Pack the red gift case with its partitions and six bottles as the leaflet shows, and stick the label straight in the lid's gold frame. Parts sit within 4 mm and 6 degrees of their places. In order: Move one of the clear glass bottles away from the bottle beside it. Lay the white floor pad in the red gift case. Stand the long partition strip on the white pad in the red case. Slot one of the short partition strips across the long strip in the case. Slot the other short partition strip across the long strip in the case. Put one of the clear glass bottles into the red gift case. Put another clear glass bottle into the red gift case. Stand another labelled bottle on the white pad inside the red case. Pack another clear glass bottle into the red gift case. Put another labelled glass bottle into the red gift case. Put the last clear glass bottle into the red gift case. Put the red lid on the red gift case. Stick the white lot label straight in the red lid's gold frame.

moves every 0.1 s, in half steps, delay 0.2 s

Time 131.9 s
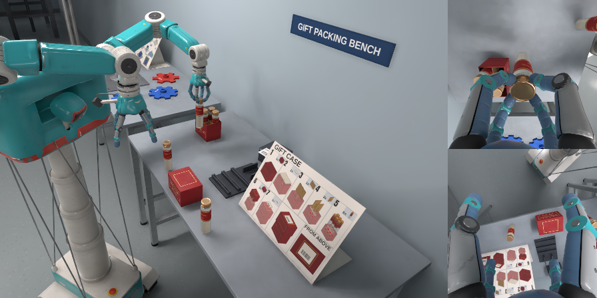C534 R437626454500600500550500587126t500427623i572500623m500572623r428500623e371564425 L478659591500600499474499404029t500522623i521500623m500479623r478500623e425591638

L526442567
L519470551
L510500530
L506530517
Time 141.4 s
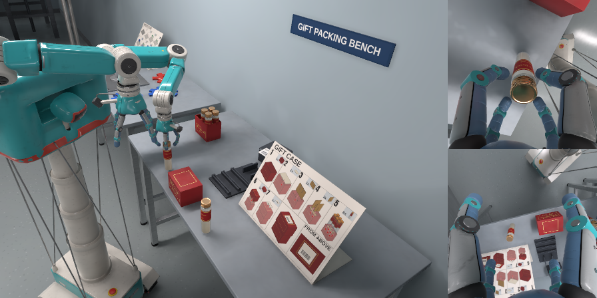C534 R437626454500600500550500587126t500427623i572500623m500572623r428500623e371564425 L443696546500600500508500400052t500533623i533500624m500468623r468500623e449621615

Lt500495500i494500499
Lt500495500i494500500m500505500r505500500
Lt500495500i495500500m500506500r505500500
Lt500495500i495500500m500506500r505500500
Lt500495500i495500500m500506500r505500500
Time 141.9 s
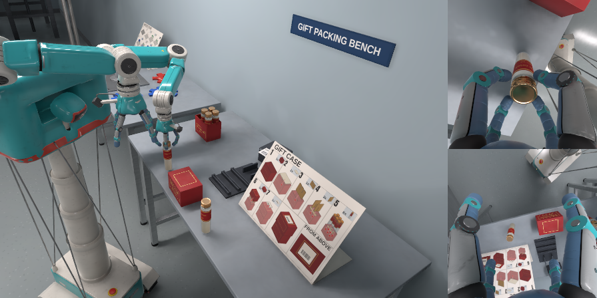C534 R437626454500600500550500587126t500427623i572500623m500572623r428500623e371564425 L443696546500600500508500400042t500528623i527500623m500472623r472500623e449621615

Lt500495500i495500500m500506500r505500500
Lt500497500i495500500m500506500r505500500
Lt500499499i498500499m500502499r502500499
Lt500494497i492500496m500508496r508500496
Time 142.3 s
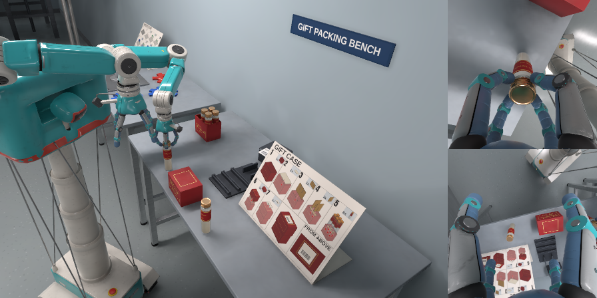C534 R437626454500600500550500587126t500427623i572500623m500572623r428500623e371564425 L443695546500600500508500400031t500523624i523500624m500478624r477500624e449621615

Lt500490495i486500493m500514493r514500493
Lt500487495i483500492m500518491r517500492
Lt500488495m500517492
hold
hold
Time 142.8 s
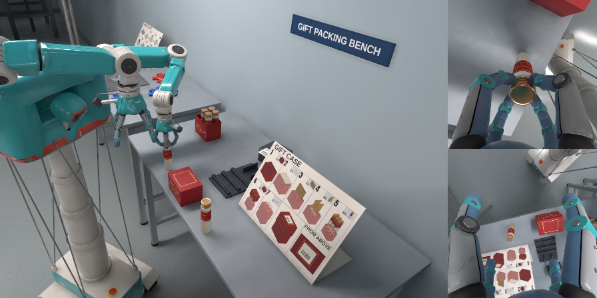C534 R437626454500600500550500587126t500427623i572500623m500572623r428500623e371564425 L443696546500600500508500400029t500522623i521500623m500479623r479500623e449621615

hold
hold
L498494501
hold
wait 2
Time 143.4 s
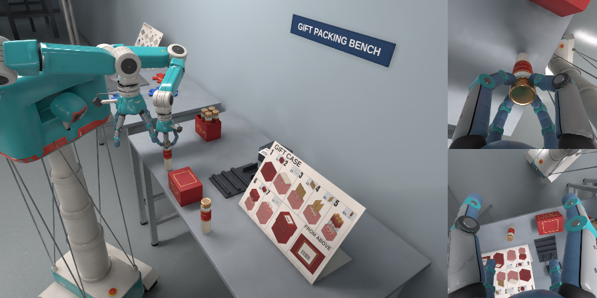C534 R437626454500600500550500587126t500427623i572500623m500572623r428500623e371564425 L443696546500600500508500400029t500522623i521500623m500479623r479500623e449621615

L498478501
L499460503
L503448510500494500500
L507444523500488500500
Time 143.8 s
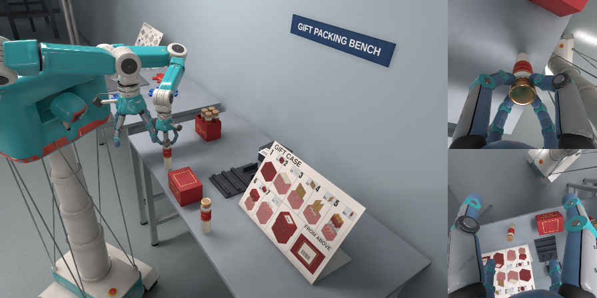C534 R437626454500600500550500587126t500427623i572500623m500572623r428500623e371564425 L443693546500600500508500400029t500522623i521500623m500479623r479500623e449620616

L518444549500480500500
L529446575500474500500
L534446590500468500500
L535446596500466500500
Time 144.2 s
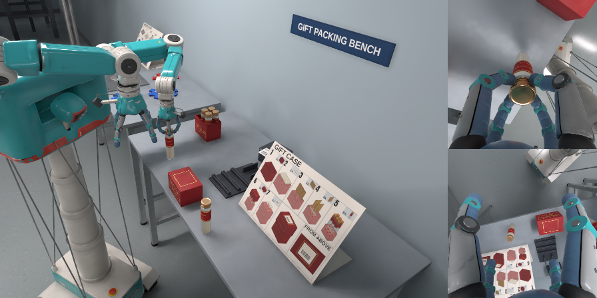C534 R437626454500600500550500587126t500427623i572500623m500572623r428500623e371564425 L447682553500600500520500402029t500522623i521500623m500479623r479500623e446611622

L538446597500466500500
L537448595500466500500
L537448595500466500500
L538448597500464500500
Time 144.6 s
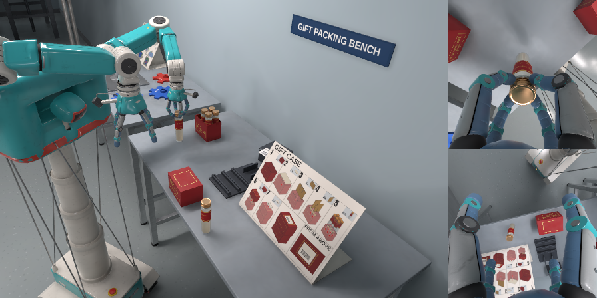C534 R437626454500600500550500587126t500427623i572500623m500572623r428500623e371564425 L456669576500600500547500412029t500522623i521500623m500479623r479500623e426592638

L538448597502466499500
L538448597502466499500
L538446597500466500500e457478510
L537448595500466500500e467488509
